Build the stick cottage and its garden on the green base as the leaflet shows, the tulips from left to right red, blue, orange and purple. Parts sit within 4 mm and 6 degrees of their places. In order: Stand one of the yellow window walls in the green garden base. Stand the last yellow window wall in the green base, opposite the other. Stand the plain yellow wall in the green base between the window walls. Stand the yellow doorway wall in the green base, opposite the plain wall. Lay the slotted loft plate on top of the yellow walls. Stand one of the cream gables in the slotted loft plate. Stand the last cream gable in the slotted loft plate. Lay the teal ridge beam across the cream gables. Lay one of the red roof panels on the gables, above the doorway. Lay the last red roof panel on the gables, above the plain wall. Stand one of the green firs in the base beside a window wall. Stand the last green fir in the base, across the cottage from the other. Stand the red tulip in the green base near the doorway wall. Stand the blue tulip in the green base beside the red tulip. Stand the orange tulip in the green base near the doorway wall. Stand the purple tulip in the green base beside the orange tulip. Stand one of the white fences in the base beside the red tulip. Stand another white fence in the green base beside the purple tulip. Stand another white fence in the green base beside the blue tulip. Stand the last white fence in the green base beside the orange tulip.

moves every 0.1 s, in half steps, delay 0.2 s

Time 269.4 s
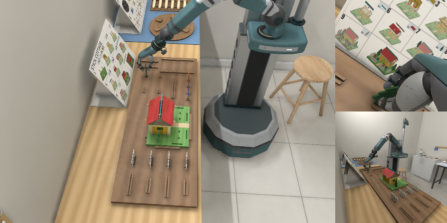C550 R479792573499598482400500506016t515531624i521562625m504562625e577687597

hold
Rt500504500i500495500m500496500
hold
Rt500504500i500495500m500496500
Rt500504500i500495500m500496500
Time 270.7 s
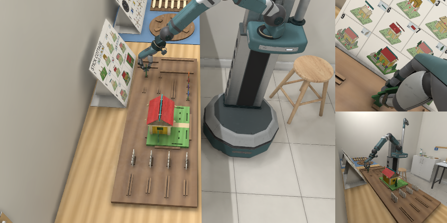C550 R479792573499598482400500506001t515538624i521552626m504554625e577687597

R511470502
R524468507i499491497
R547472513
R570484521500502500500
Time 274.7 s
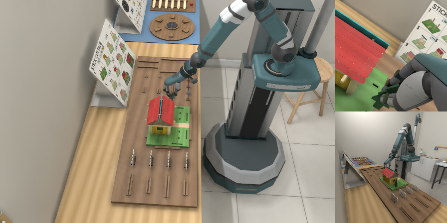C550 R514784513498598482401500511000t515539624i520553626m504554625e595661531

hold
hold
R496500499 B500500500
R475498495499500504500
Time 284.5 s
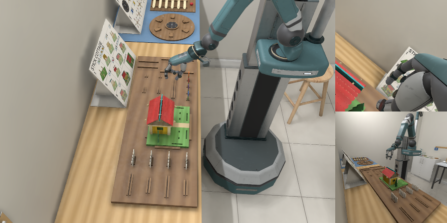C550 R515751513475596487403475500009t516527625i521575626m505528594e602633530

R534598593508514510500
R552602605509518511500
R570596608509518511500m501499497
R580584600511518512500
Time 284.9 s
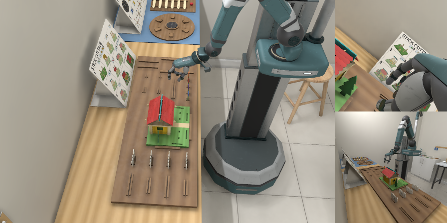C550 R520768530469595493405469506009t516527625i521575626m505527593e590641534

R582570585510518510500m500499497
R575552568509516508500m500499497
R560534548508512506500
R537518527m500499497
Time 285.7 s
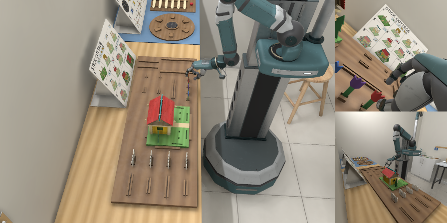C550 R542788554460591508410459518009t516528625i521575626m505527590e572665551

R500502500m500500497
R500520500
R500540500m501500497
R499548502m501500497
R500542500
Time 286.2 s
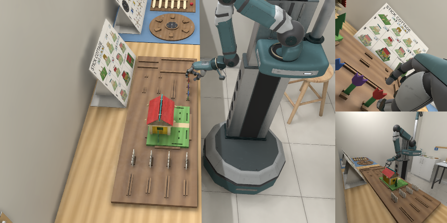C550 R542791554461592508410460518008t516528625i521575626m505527587e571667552

R502524501m500500497
Rm500500497
Rm500500497
R500500500m500500497
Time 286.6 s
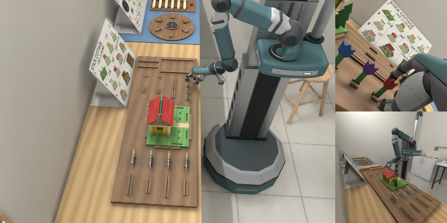C550 R542798554460591508410460518008t516528625i521575626m506528586e567676553

Rt499506500i500495500
Rt500511498m500500498
Rt501513496i500495500m500500498
Rt501513496i500496500m500500498
Rt501512495m500500497
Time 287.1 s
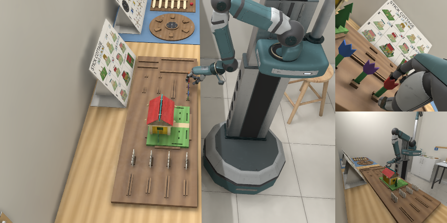C550 R542798554460591508410460518000t516534624i521571626m505529582e567676553

Rt501512495
Rt501512494m500500497
Rt501511494m500500497
Rt501510494
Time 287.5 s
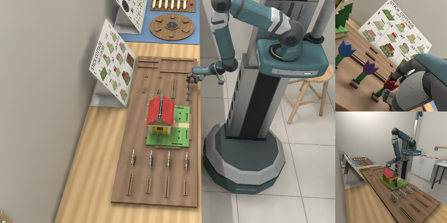C550 R542798554460591508410460518000t518547619i521568626m505530580e567676553

Rt501508496m501500497
Rt500506497i500499499
Rt498504499i500500499m500500497
Ri500499499m500500497
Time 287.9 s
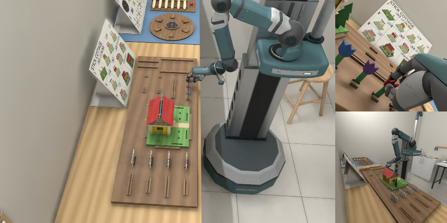C550 R542798554460591508410460518000t520554614i521568626m505531578e567676553

R500498500t497504499i500497500m500500497
R500488500t497504498i500495499m500500496
R497476501
R494460501
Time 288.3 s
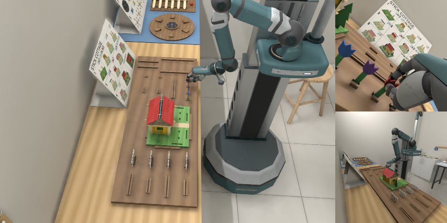C550 R542798554460591508410460518000t518556615i521569626m505532577e567676553

R489448502
R479436503
R475432505
R482452505
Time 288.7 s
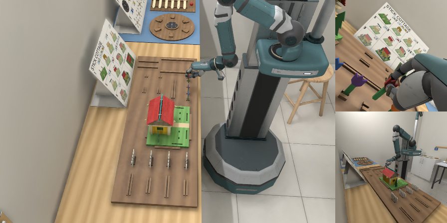C550 R540789554460591508410460518000t518556615i521568625m505533576e571667552

hold
R498498499
hold
hold
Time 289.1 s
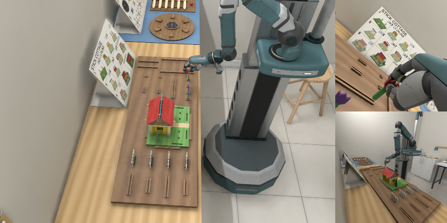C550 R537781555461592508410460518000t518556615i521568625m505533576e577656550

hold
B502500500
B509500500
R500500500 B518500500
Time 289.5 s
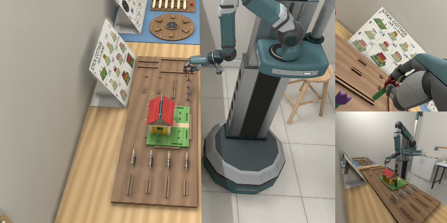C550 R537781555460591508410460518000t518556615i521568625m505533576e577656550

B528500500
B537500500
B546500500
B553500500
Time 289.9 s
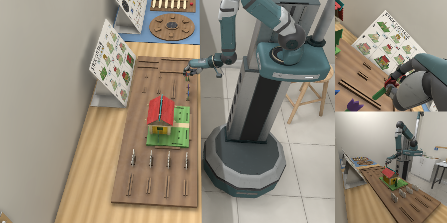C550 R537781546460591508410460518000t518556615i521568625m505533576e577656544

B559500499
B564500499
B568500499
B571500500
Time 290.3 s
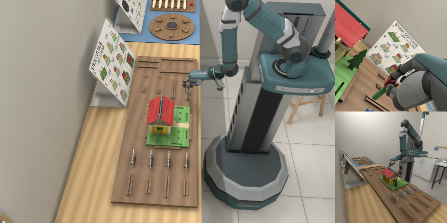C550 R535781524460591508410460518000t518556615i521568625m505533576e575656523

B573500500
B573500500
B571500499
B567500499
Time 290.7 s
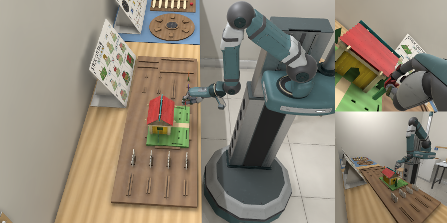C550 R534781494460591508410460518000t518556615i521568625m505533576e574656494

B563500499
B558500500
B551500500
B543500500
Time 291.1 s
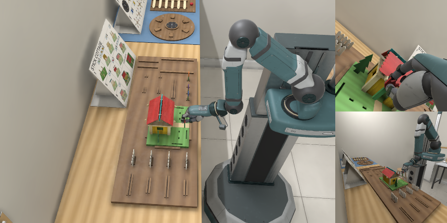C550 R532781467460591508410460519000t518556615i521568625m505533576e572656465

B535500499
B526500500
B516500500
hold
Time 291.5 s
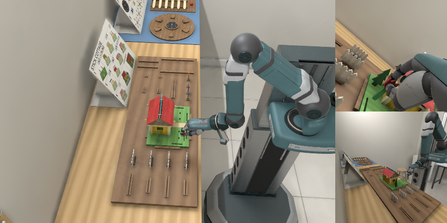C550 R531781451460591508410460519000t518556615i521568625m505533576e571656447

hold
hold
hold
hold
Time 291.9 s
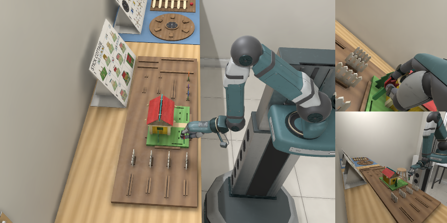C550 R531781447460591508410460519000t518556615i521568625m505533576e570656443

B503500500
B508500500
B510500500
hold
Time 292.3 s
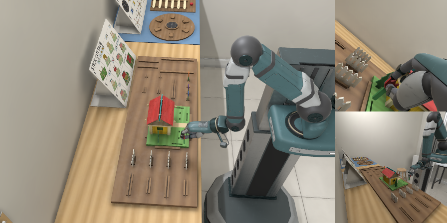C550 R531781447460591508410460519000t518556615i521568625m505533576e570656442

hold
hold
hold
hold
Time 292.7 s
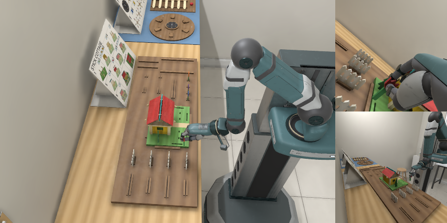C550 R531781445460591508410460519000t518556615i521568625m505533576e570656440

hold
hold
hold
hold
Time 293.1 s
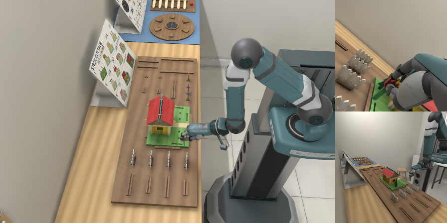C550 R531781444460591508410460519000t518556615i521568625m505533576e570656440

R497504508500502500500
R489518531503506502500
R481538564508512506500
R478550589511514505500
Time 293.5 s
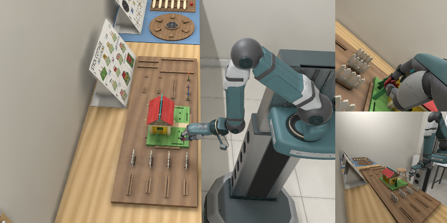C550 R530782446460591509411459519000t518556615i521568625m505533576e570657440

R485548586511514505500
R495530557508510503500
R501512523
R501502506
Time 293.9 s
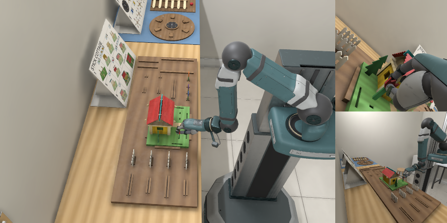C550 R526791462459589519414455525000t518556615i521568625m505533576e566668450

hold
hold
R500504500
R500508500
R500512500
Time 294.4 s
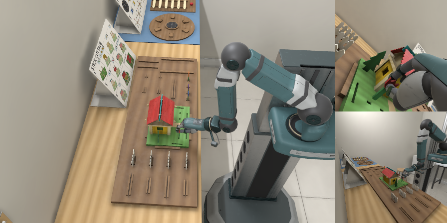C550 R526792463459589520414455525000t518556615i521568625m505533576e566670452

R500512500
hold
R500502500
hold
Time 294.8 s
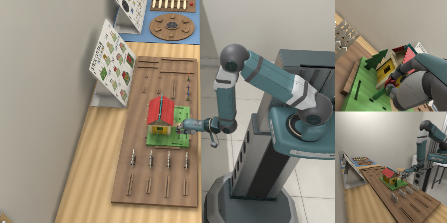C550 R526794463459589520415455525000t518556615i521568625m505533576e565672453

R500500500498502499500
hold
R500500500500500500500
hold
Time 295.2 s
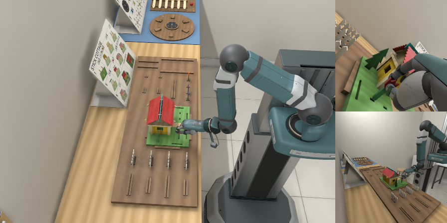C550 R526794464459589520414455525000t518556615i521568625m505533576e565672453

R500502500500500500500
R501504498
R501506498
R500508500
R500508500
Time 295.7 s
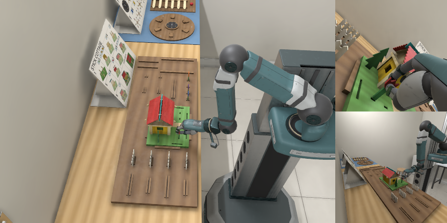C550 R526795463459589519414455526000t518556615i521568625m505533576e564672453

R500506500
hold
hold
hold
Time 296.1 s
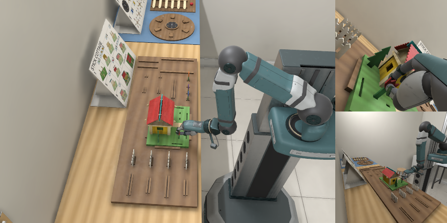C550 R526796463459589519414455526000t518556615i521568625m505533576e564674453

R500502500497502501500
R500504500496502499500
R500506500496502499500
R500506500
hold
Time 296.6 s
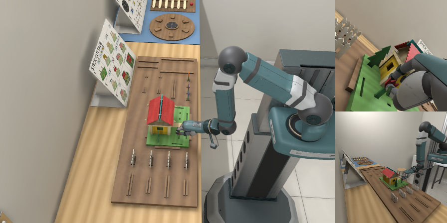C550 R526797463459590518415456527000t518556615i521568625m505533576e564674453

R500502500
hold
hold
Rt499490505i500504500m501500496
Rt502493502i500503499
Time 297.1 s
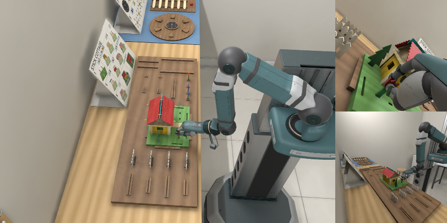C550 R526798463459590518415456528000t518556615i521568625m505533576e563675453

Rt503493502i499503499
Rt500490503i500505500m500501497
Rt498490503
Rt497490503
